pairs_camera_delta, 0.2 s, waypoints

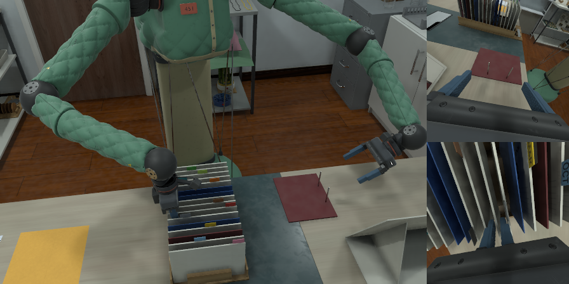R -114 219 1129, 12 77 62, 13 61 -78, 12. L 482 88 1294, -82 51 27, -12 -61 78, 110. Base. Camera 1012, -3 -79 -62

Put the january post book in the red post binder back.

R: position x=+0 y=+0 z=+0 grip=-12 | L: position x=+0 y=+0 z=+0 | base forward=+0 left=+0 turn_left=+0.0
